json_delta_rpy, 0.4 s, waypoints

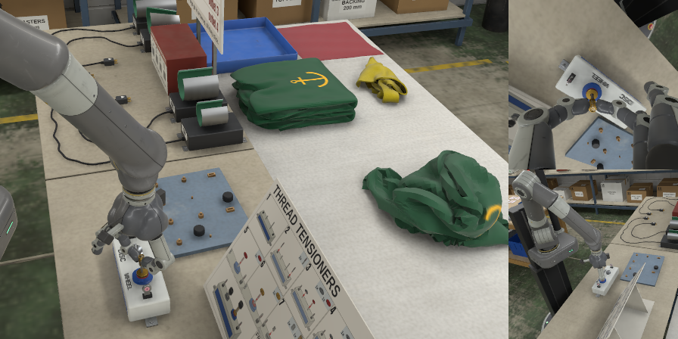R 407 115 963, -4 3 -100, -81 59 5, 8, tips 0 -17 157, 30 96 176, 0 13 160, -30 94 176. Base. Camera 604 -798 1872, 2 81 -59, 100 1 5

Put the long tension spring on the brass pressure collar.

{"arm": {"position": {"x": 0.6, "y": 0.4, "z": -20.5}, "grip": 0.00, "thumb": {"thumb_x": 0.0, "thumb_y": 1.0, "thumb_z": -1.0}, "index": {"index_x": 0.0, "index_y": 0.5, "index_z": -0.3}, "middle": {"middle_x": 0.0, "middle_y": -2.0, "middle_z": -1.0}, "ring": {"ring_x": 0.0, "ring_y": 0.5, "ring_z": -0.4}}, "base": {"forward": 0.4, "left": 0.0, "turn_left": 0.0}}
